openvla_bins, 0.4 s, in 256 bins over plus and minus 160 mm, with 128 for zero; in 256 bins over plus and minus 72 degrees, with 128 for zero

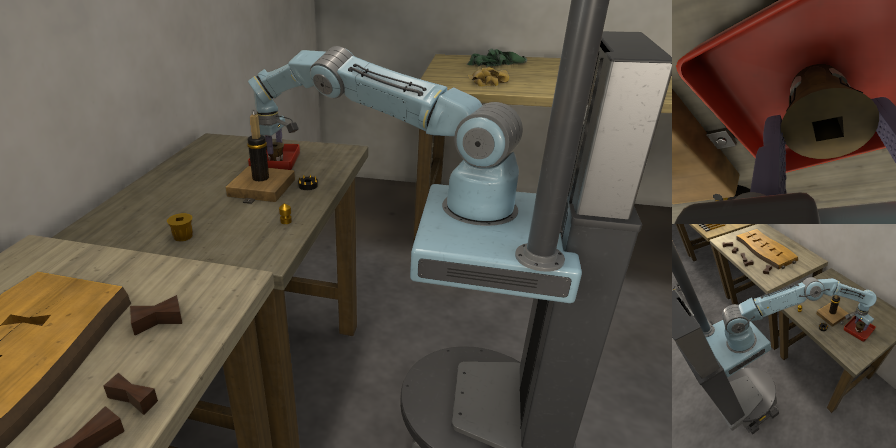R -202 -232 1606, 3 87 49, 33 -47 82, 57. Base. Camera 1419, -3 -87 -49

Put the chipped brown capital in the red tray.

128 128 128 128 128 128 251 128 128 128
